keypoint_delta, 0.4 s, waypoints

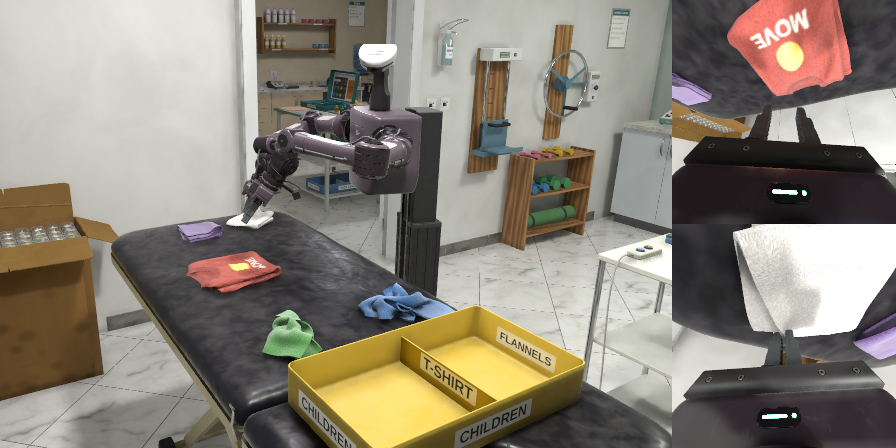R -346 699 2322, -40 91 11, -39 -6 -92, 4. L -265 556 1770, -57 82 -1, 3 0 -100, 34. Base. Camera 1576, 0 31 95, 100 -2 0

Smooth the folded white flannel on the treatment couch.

R503504509497500496501501505 L500500500500500499500500499 B500500500
